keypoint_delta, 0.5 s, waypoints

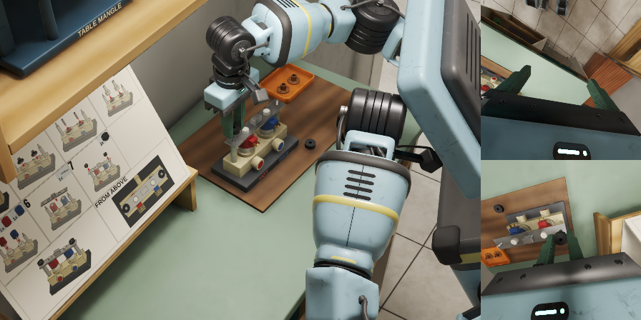R -20 951 1034, 1 100 -1, -63 0 -78, 24. L 169 809 670, 0 100 0, -26 0 -97, 110. Base. Camera 1110, 0 71 70, 100 1 0

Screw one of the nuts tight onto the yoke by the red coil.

R499509501496499498503499505 L500500500 B500500500
